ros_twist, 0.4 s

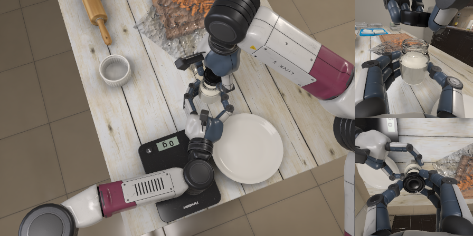R 678 -160 196, 5 -1 -100, 99 9 5, 43, tips 0 -30 144, 23 20 146, 0 30 146, -23 19 146. L 674 -157 105, 85 -51 -15, -51 -86 0, 52, tips 0 35 144, 23 -35 146, 0 -34 146, -23 -33 146. Camera 407 28 830, 30 -10 -95, -35 -94 -1

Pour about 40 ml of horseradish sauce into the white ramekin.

right_twist: {linear: {x: -0.001, y: -0.016, z: 0.039}, angular: {x: 0.07, y: -0.48, z: -0.37}}
right_gripper: {position: 0.028}
right_thumb: {thumb_x: 0.000, thumb_y: 0.000, thumb_z: 0.000}
right_index: {index_x: 0.000, index_y: 0.000, index_z: 0.000}
right_middle: {middle_x: 0.000, middle_y: 0.000, middle_z: 0.000}
right_ring: {ring_x: 0.000, ring_y: 0.000, ring_z: 0.000}
left_twist: {linear: {x: 0.040, y: 0.065, z: 0.006}, angular: {x: 0.00, y: 0.00, z: 0.00}}
left_gripper: {position: 0.037}
left_thumb: {thumb_x: 0.000, thumb_y: 0.000, thumb_z: 0.000}
left_index: {index_x: 0.000, index_y: 0.000, index_z: 0.000}
left_middle: {middle_x: 0.000, middle_y: 0.000, middle_z: 0.000}
left_ring: {ring_x: 0.000, ring_y: 0.000, ring_z: 0.000}
